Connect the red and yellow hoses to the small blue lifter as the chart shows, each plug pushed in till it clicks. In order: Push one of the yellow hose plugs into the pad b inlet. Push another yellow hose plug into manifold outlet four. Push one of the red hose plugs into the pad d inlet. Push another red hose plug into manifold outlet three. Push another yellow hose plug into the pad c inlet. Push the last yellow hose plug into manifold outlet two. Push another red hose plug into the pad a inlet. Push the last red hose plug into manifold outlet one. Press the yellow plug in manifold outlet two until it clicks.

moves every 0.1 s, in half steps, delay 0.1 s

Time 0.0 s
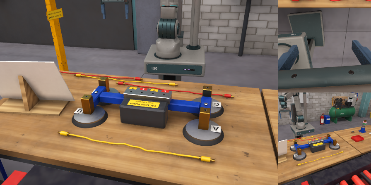C530 R462581585500600499402500519110e533512636

hold
B505500500
B518500500
B534500500
B547500500
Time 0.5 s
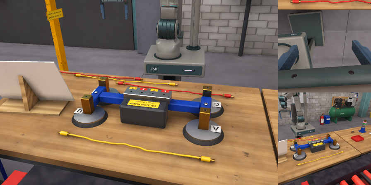C530 R461581579500600499402500519110e532512630

B552500500
B549500500
B540500500
B525500500
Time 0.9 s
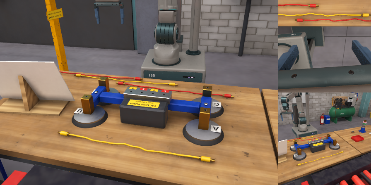C530 R457581558500600500402500519110e528512610

hold
hold
hold
hold
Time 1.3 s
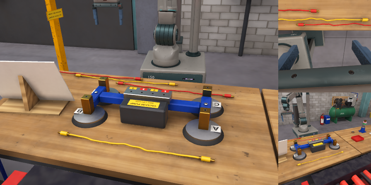C530 R456581556500600499402500519110e527512607

hold
hold
hold
hold
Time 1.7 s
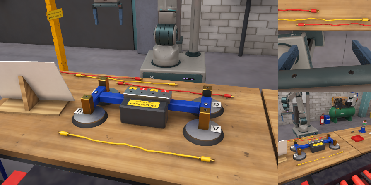C530 R456581556500600499402500519110e527512607

R492504480500494503494
R485510458501486506482
R476520432504478508500
R471528416505474511487
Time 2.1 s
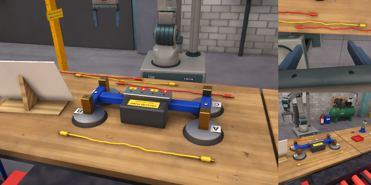C530 R454583548496600501401496510092e525511600

R465534403505470513500
R464536397507468515489
R463538396507466515500
R461540395507464515493
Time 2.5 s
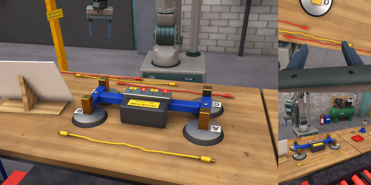C530 R446591527486599504402487487068e520510579

R461540395510464514500
R461540395511464515496
R461542395512464514500
R462542398512462514500
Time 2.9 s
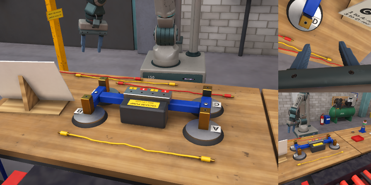C530 R438599505475597507411480460057e516516556

R462542398514462515500
R462542398516462516500
R462544398517464514500
R462546398518464513500
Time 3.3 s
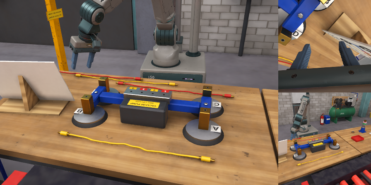C530 R430608483463592510427478435057e511526536

R462548400520464514500
R465550400521466512500e479580415
R468554399519468511500e480588417
R471560402519470511500
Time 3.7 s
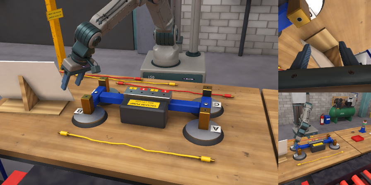C530 R423619461453587514447485416057e506543517

R475566407519472511500
R477572414519474511500
R482570431519476508500
R488564455515478506500
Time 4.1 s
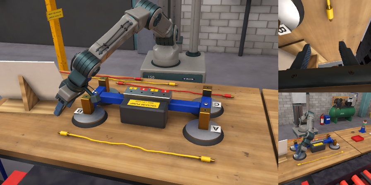C530 R419634444444582516465495406057e500565504

R492546477511484505500
R495530489507490505500
R498516496503494502500
hold
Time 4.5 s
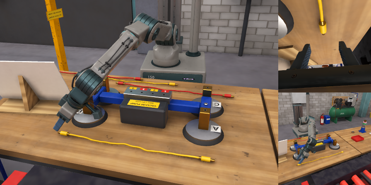C530 R418642440441579517473500404057e500573502

hold
hold
R503510500500502500483
R507520500500506500500
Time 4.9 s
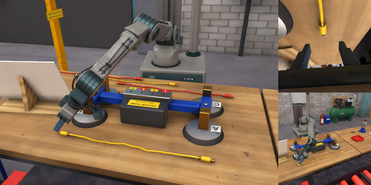C530 R418642440441579517473500404042e500573501

R508532499500506500500
R507536497499504502500
R503534500
R502530501500502500500
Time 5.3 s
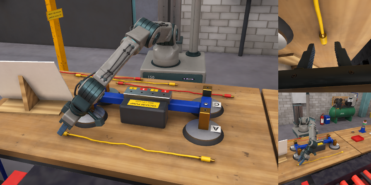C530 R419649440441579518470499405040e500577500

R502524501
R500518500
R500512500
hold
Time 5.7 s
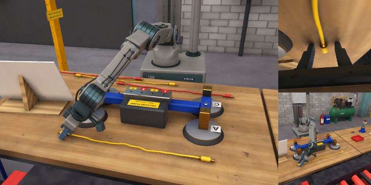C530 R419653440441579518469499405040e500580499

hold
R500506500501500498460
hold
hold
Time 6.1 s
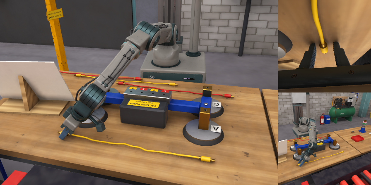C530 R419653440441579518470500405015e499580499

hold
hold
hold
R500488503491504499500
R502468504481508496500
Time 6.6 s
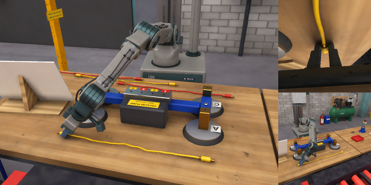C530 R419652440442579517468497405014e500578500

R507442505466510493500
R511430508456514489500
R517426517450520485500
R522430525445524481500
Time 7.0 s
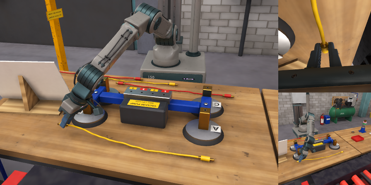C530 R422639442449586498458473414014e502557508

R524436532446524477500
R525440534446524472500
R524442536448524469500
R524444539450524467500
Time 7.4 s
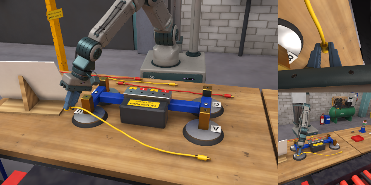C530 R427626449462588471436453439014e500536527

R524448539451524461500
R525450542454524458500e465450602
R525456544456522455500e465460602
R528462547457520453500
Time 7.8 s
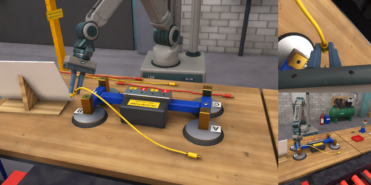C530 R432615458480582447415458468014e494525548

R527478548459520450500
R526492547462518449500
R522508532467512453500
R515520518474508460500
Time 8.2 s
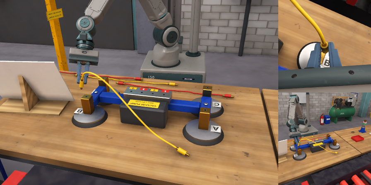C530 R437613468497569428402485489014e485522565

R507524505482506470500
R502518501489504480500
R502510501494500491500
R501504498498500496500
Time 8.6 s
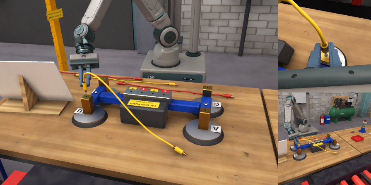C530 R438617469506562422400500493014e478526568

R501500498
hold
hold
hold
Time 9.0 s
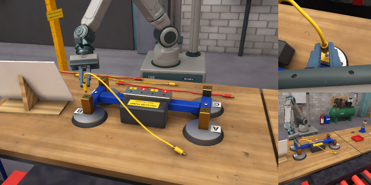C530 R438617468506562422400500493014e478526568

hold
hold
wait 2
R499506502
R497514500
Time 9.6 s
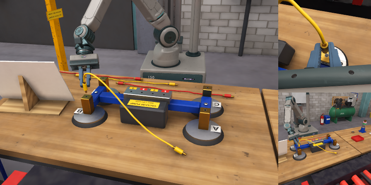C530 R438618468506562422400500493014e477526568

R497520500
R499520502
R500518500
R500514500
